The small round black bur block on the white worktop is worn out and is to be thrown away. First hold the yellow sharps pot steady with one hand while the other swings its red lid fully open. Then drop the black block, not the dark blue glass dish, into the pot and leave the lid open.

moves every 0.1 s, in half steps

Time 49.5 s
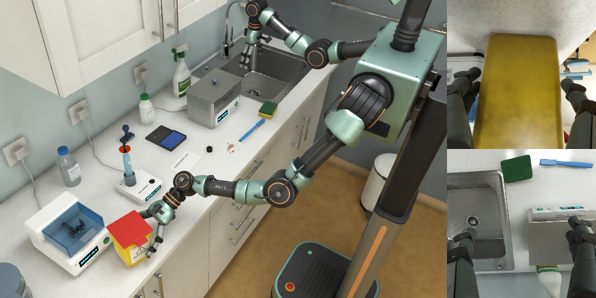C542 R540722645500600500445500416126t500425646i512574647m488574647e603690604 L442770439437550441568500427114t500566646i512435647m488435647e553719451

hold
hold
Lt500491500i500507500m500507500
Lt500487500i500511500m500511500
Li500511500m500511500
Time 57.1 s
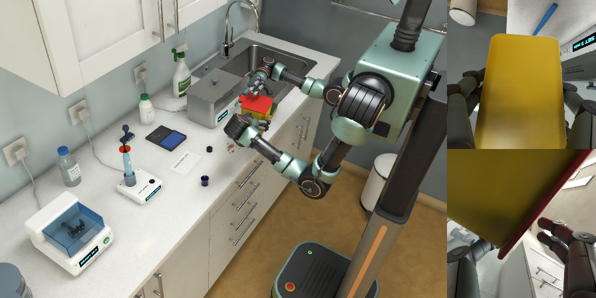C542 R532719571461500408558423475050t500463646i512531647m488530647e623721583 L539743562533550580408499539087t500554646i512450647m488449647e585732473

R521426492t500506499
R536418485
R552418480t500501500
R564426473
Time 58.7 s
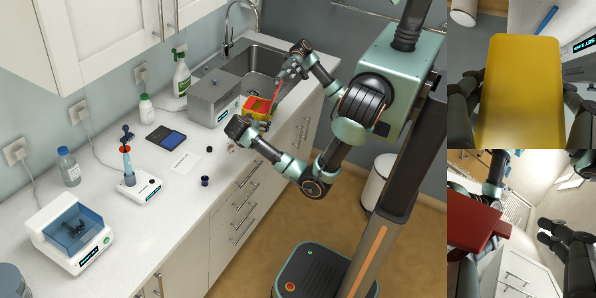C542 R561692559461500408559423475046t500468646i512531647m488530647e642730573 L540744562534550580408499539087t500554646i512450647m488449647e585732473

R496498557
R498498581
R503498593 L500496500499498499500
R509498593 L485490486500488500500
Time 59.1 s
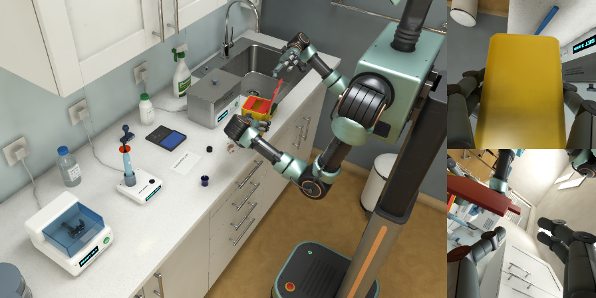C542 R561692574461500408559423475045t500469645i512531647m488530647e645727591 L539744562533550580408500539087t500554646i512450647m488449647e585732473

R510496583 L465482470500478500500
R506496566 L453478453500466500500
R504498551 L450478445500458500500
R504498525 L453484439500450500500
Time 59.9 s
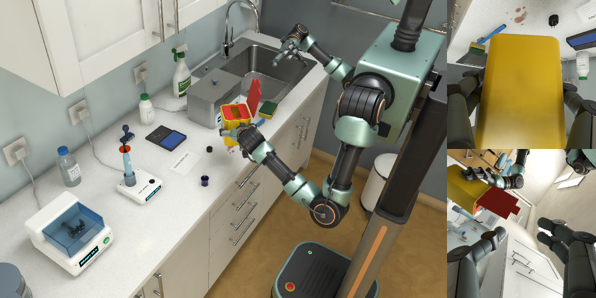C542 R562691591461500408559423475045t500469645i512531647m488530647e648721605 L520739541479551583403500476087t500554646i512450647m488449647e590729441

L473504439501446501500
L476506441501450501500
L476508441500450500500
L474510440500452500500
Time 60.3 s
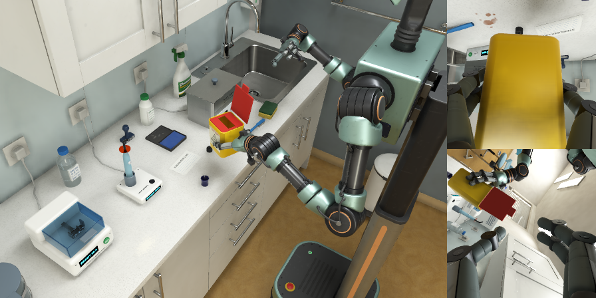C542 R562691591461500408559423475045t500469645i512531647m488530647e647721605 L513740528450551570419500442087t500554646i512450647m488449647e599727433

L474512440500452500500
L473512439500452500500
L467514436500452500500
L463516432499450501500
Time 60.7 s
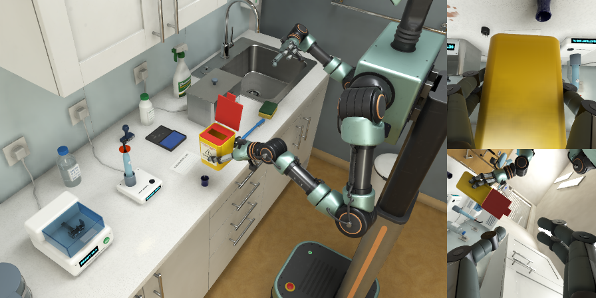C542 R562691591461500408559423475045t500469645i512531647m488530647e647721605 L506743514429550549443501418087t500554646i512450647m488449647e605726432

L458518428497448500500
L454520424499446499500
L448520418500446500500
L439522413500444500500
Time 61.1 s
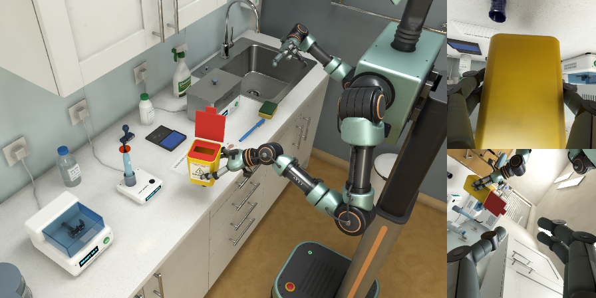C542 R562691591461500408559423475045t500469645i512531647m488530647e647721605 L496747498416550520477500403087t500554646i512450647m488449647e604727434

L431524405499442499500
L423524401499444499500
L422524402499446501500
L419524402499448501500
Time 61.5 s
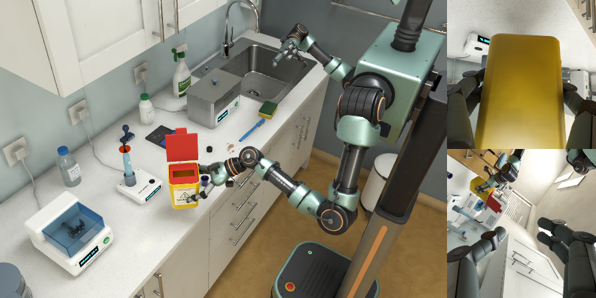C542 R562691591461500408559423475045t500469645i512531647m488530647e647721605 L479752477415550485517501402087t500554646i512450647m488449647e590727435

L419524405499452499500
L415524404499454499500
L414524405499456499500
L418524415499462499500
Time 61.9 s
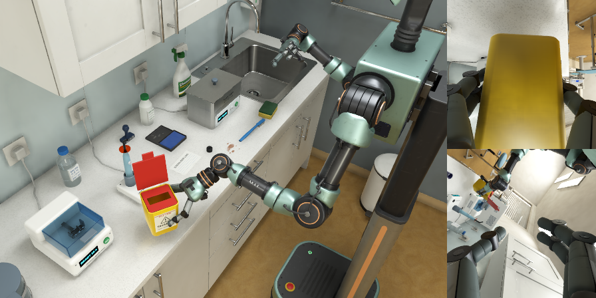C542 R562691591461500408559423475045t500469645i512531647m488530647e647721605 L461758457424550458548500413087t500554646i512450647m488449647e573725439

L425524424500468500500
L439526437500474500500
L450524451501482499500
L465524464501488499500
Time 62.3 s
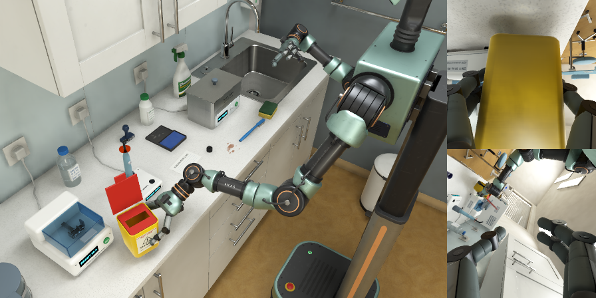C542 R562691591461500408559423475045t500469645i512531647m488530647e647721605 L446763443434550445564500423087t500554646i512450647m488449647e559721446

L477522475500490500500
L488522486
L494518495
L501514499
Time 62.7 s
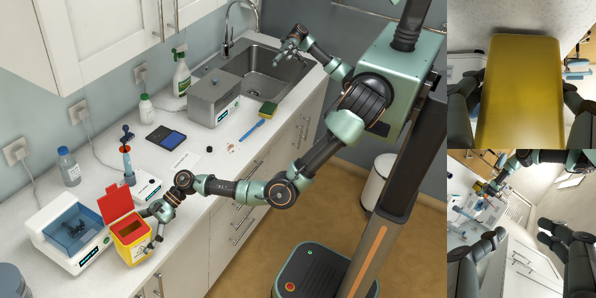C542 R562691591461500408559423475045t500469645i512531647m488530647e647721605 L442769439436550442567500426087t500554646i512450647m488449647e554719450

L503508500500500500500
hold
L503498500
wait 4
R501500499
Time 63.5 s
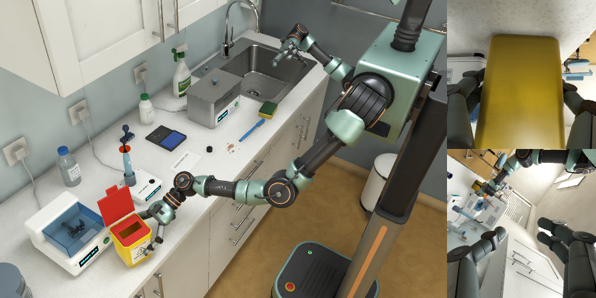C542 R562691591461500408559423475045t500469645i512531647m488530647e647721605 L442770439436550442567500426087t500554646i512450647m488449647e553719451

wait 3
Lt500486500i500512500m500513500
Lt500499500i500500501m500500501
Lt500501500i500498500m500498500
Lt500502500i500497500m500497500
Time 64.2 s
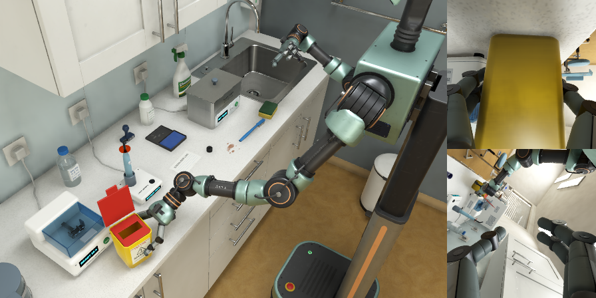C542 R562692591461500408559423475045t500469645i512531647m488530647e647721605 L442770439436550442567500426091t500556645i512448647m488447647e553719451

Lt500503500i500497500m500497500
Lt500507500i500492500m500492500
Lt500507500i500491500m500492500
Lt500505500
L503498500
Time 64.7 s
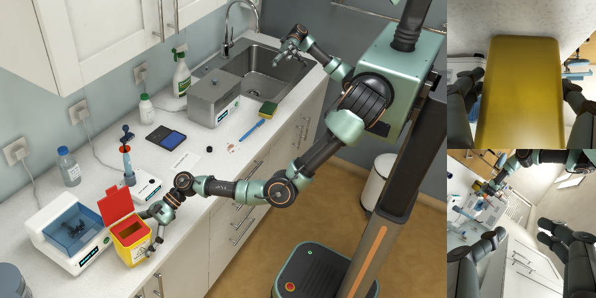C542 R562692591461500408559423475045t500469645i512531647m488530647e647721605 L442770439436550442567500426107t500563645i512439647m488439647e553719451

Li500499499
hold
hold
L509496505t500499500
L520494516
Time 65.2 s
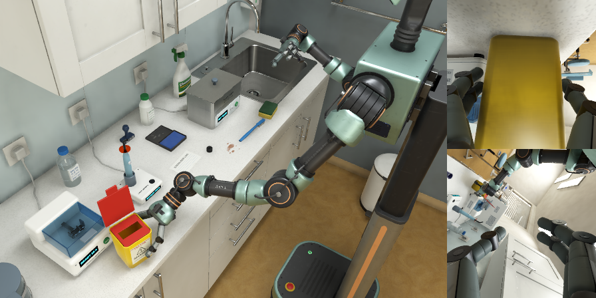C542 R562692591461500408559423475045t500469645i512531647m488530647e647721605 L443770439436550442567500426108t500564645i512438646m488438647e554719451

L536494531
L549490544
L558478552
L560458559501498501500
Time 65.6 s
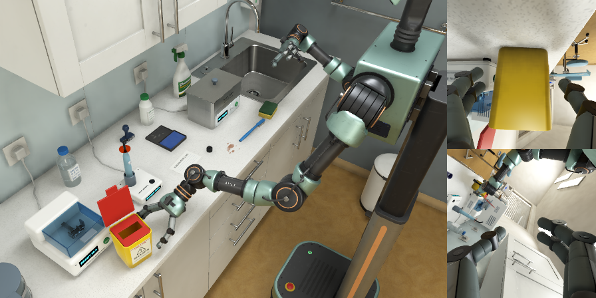C542 R562692591461500408559423475045t500469645i512531647m488530647e647721605 L452768448436551442567500426107t500563645i512438646m488438647e561723451

L555450570511496500500
L549458588524494498500
L541474605534490496500t500491500i500509500m500507500
L532488615542488496500t500488500i500513500m500511500
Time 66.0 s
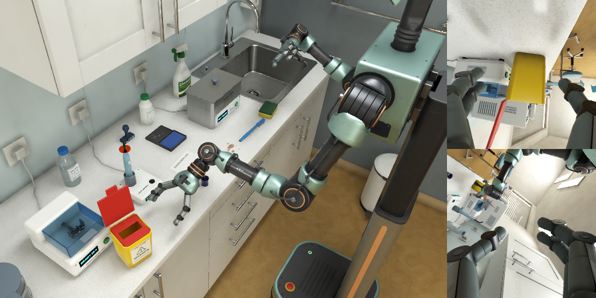C542 R562692591461500408559423475045t500469645i512531647m488530647e647721605 L463760466439560448571510430105t500562645i512440646m488439647e567727457

L525494614544488494500t500489500i500513500m500511500
L525494614545488493500t500493500i500512500m500511500
L526490615545490490500t500496500i500513500m500511500
L529488612544492489500t500496500i500512500m500511500
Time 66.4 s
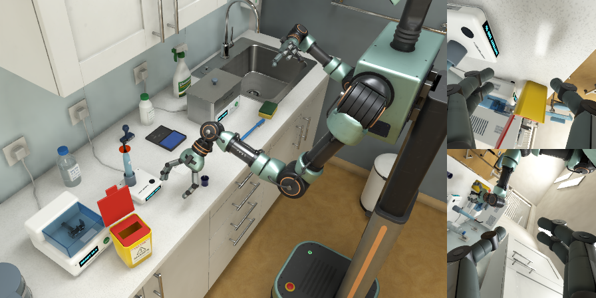C542 R562692591461500408559423475045t500469645i512531647m488530647e647721605 L468760492447578466577527443079t500550645i512456646m488453647e566727470

L530488611541492489500t500494500i500512500m500511500
L533488614542490487500t500492500i500505500m500512500
L536490611541492483500t500491500i500505500m500505500
L537490609540492480500t500491500i500504500m500505500
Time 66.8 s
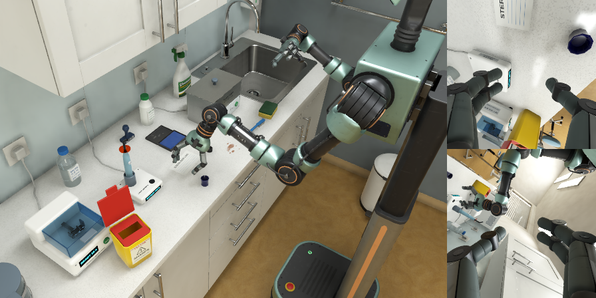C542 R562692591461500408559423475045t500469645i512531647m488530647e647721605 L476758517457590488584534457060t500543645i512465646m488465647e566725482

L539494608538492478500t500497500i500501500m500501500
L541500605535492475500t500494499i500506499m500508499
L544506605533494471500t500497500i500502500m500503500
L544512593530494471500t500495500
